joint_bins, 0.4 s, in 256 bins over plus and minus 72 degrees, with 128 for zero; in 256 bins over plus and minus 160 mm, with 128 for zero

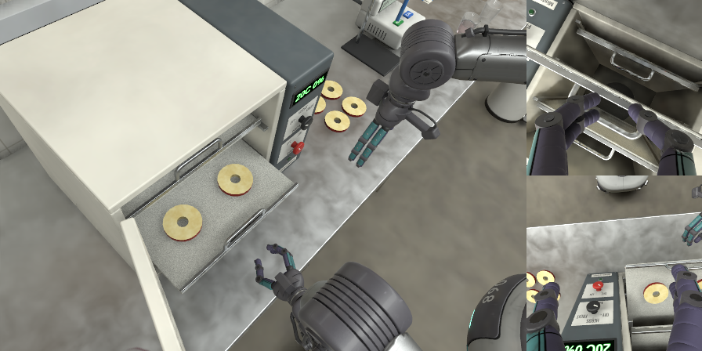R joints 144 5 31 74 -22 -76 -61, 378 -91 223, 0 0 -100, 0 100 0, 83, tips 0 -50 96, 8 49 97, -8 49 97. L joints 110 0 11 117 -7 72 -77, 403 99 13, 88 -25 -40, 8 92 -39, 22, tips 0 17 96, 8 -16 97, -8 -16 97. Torso joints 487. Camera 298 329 679, 29 -45 -84, -72 -68 11

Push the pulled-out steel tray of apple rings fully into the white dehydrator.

128 128 128 128 128 128 128 255 128 128 128 128 128 128 128 128 128 128 111 131 119 165 120 96 66 128 128 128 128 128 128 128 128 128 127
